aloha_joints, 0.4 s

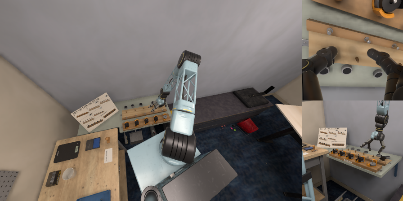R joints 43 69 16 102 -22 14 -105, 596 -252 978, 5 17 -98, 1 99 17, 64, tips 0 -45 176, 30 122 159, 0 42 178, -30 125 157. Torso joints 904. Base. Camera 6 169 2048, 54 -28 -79, -46 -89 0
[0.754, 1.206, 0.277, 1.788, -0.382, 0.240, -1.830, 0.42, 0.000, -0.045, 0.176, 0.030, 0.122, 0.159, 0.000, 0.042, 0.178, -0.030, 0.125, 0.157, 0.904, 0.000, 0.000, 0.000]

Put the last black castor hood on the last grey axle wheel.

[0.814, 1.293, 0.350, 1.536, -0.391, 0.425, -1.898, 0.42, 0.000, -0.045, 0.176, 0.030, 0.126, 0.156, 0.000, 0.042, 0.178, -0.030, 0.124, 0.157, 0.904, 0.000, 0.000, 0.000]
